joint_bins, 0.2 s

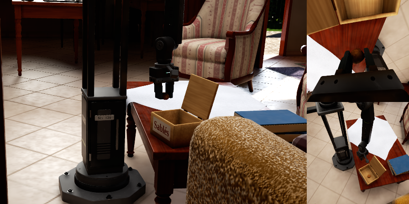R joints -34 89 91 -2 -4 24, 327 159 116, 5 3 -100, 21 -98 -2, 33. Camera 1801 -364 513, -92 30 -26, 30 95 5

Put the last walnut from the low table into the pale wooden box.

142 129 100 134 151 110 54
